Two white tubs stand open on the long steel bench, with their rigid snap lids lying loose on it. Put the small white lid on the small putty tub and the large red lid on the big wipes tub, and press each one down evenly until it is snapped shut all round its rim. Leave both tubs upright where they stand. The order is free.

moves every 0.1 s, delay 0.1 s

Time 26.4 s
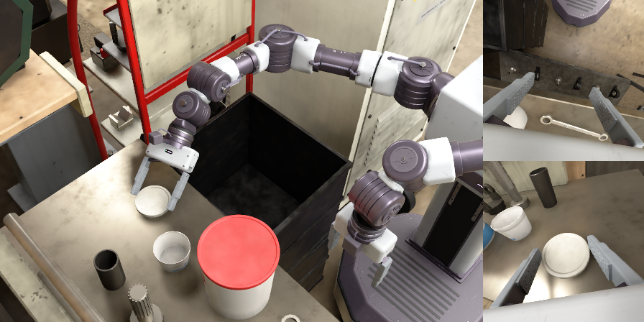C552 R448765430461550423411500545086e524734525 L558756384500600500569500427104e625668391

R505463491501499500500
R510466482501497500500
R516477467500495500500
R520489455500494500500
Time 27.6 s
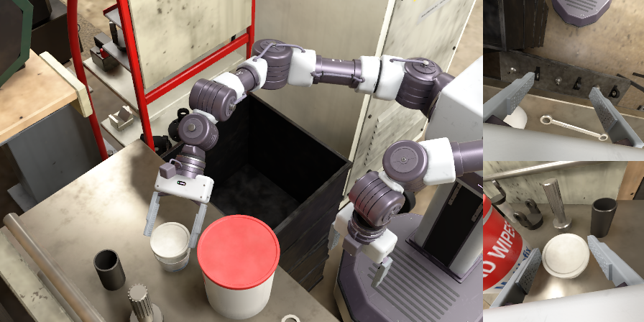C552 R463752394475550417404500529085e519726502 L558756384500600500569500427104e625668391

hold
hold
R501504500
R501509500
R501512500
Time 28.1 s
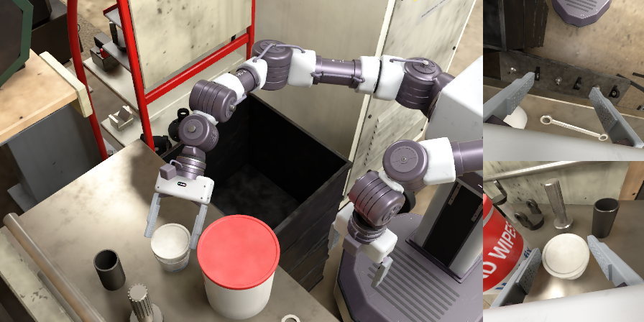C552 R463753394475550417404500529085e519728502 L558756384500600500569500427104e625668391

R501510500
R501510500
R502510500
R502509500
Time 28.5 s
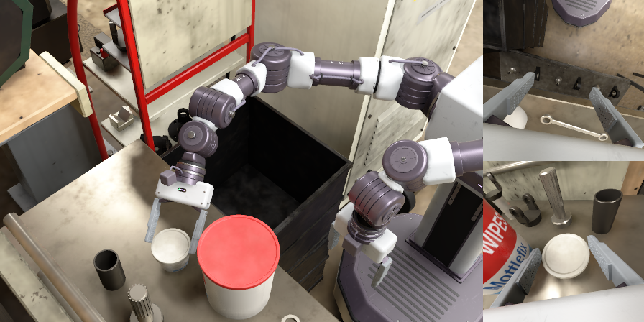C552 R462758394475550417404500529085e519730502 L558756384500600500569500427104e625668391

R502511500
R502512500
hold
hold
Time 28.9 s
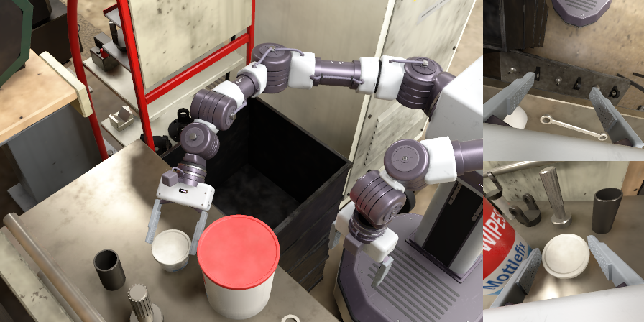C552 R462758394474547416404499529085e519731503 L558756384500600500569500427104e625668391

R501508500
R501505500
R502502500
R502500500502500499514
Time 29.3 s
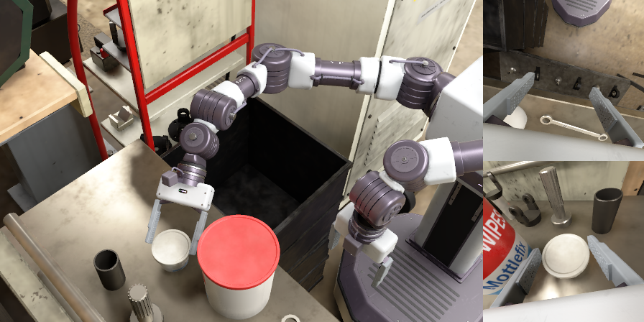C552 R462758394474548416404499529085e519731503 L558756384500600500569500427104e625668391

hold
R502497500
hold
hold
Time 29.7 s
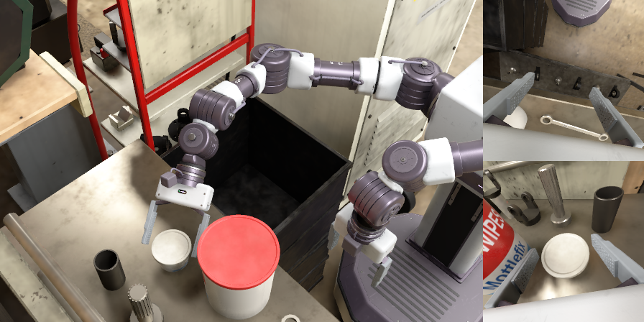C552 R462758394474549417404500529099e519730502 L558756384500600500569500427104e625668391

R502492501
R503485504
R505474513
R508467522
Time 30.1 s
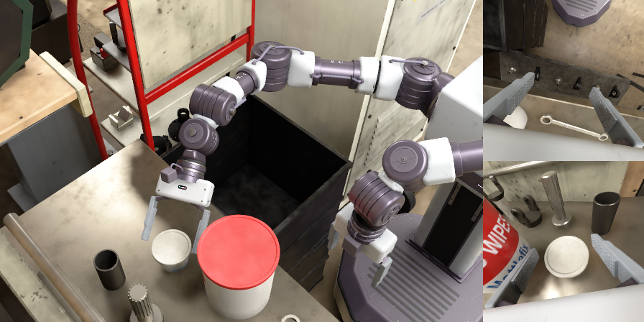C552 R463753396474550417404500529099e519728504 L558756384500600500569500427104e625668391

R510462529
R511464531
R509473525
R506483516
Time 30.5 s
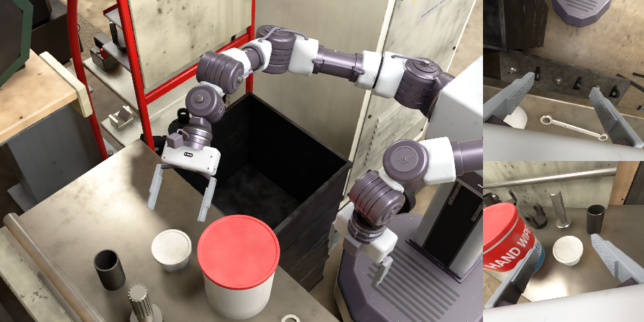C552 R467739407474549417404500529099e522722513 L558756384500600500569500427104e625668391

R503493507
hold
R502499500
hold
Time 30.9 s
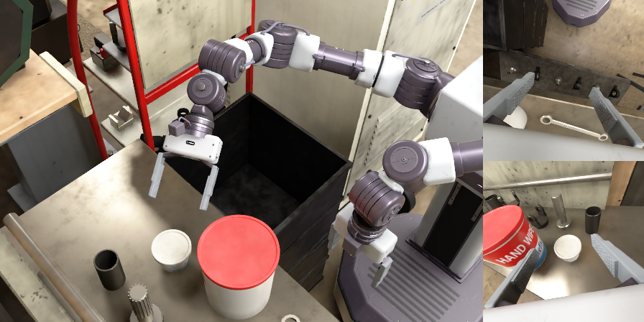C552 R467738409474549417404500529099e522722514 L558756384500600500569500427104e625668391

hold
hold
hold
hold
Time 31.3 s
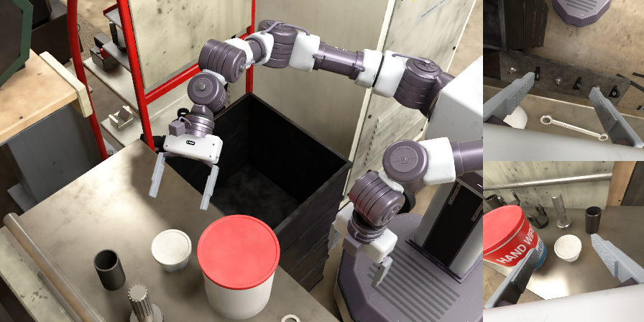C552 R467738409474549417404500529099e522722514 L558756384500600500569500427104e625668391

hold
hold
hold
hold
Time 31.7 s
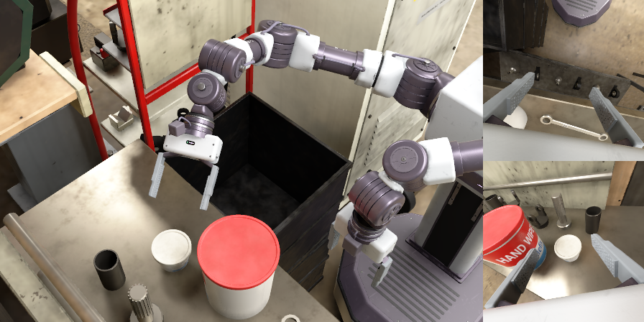C552 R467738409474549417404500529099e522722514 L558756384500600500569500427104e625668391

done
